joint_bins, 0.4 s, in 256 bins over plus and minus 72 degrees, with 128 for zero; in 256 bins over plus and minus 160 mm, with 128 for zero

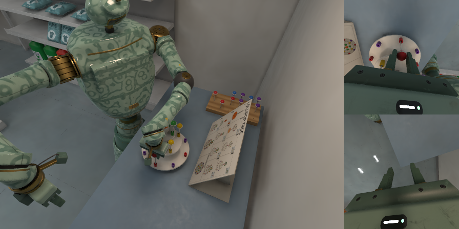R joints 125 58 -121 81 141 -107 119, 498 -428 304, 0 2 -100, 92 40 1, 45. L joints 82 -7 -86 60 120 -115 -136, 466 -64 142, -12 5 -99, -86 -50 8, 25. Torso joints 398. Base. Camera 856 -257 892, -54 39 -74, 58 81 1

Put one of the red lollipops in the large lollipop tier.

128 128 128 128 128 128 128 105 125 127 128 126 124 131 125 52 128 128 128 128
